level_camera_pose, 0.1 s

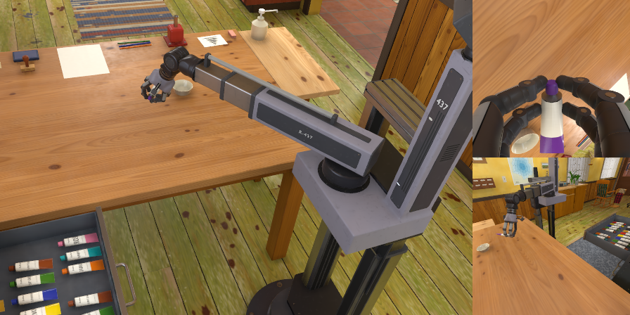R -210 1124 1536, -40 87 28, -86 -46 21, 8, tips 19 -11 146, 18 13 146, -18 19 146, -18 -19 146. Camera 2030, 7 68 73, 99 -10 0
R448781634460587528414454521008t500500500i500500500m500500500r500500500

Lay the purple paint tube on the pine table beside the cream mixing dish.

R444781642461587530420452535000t500512494i500481491m500481492r500518493
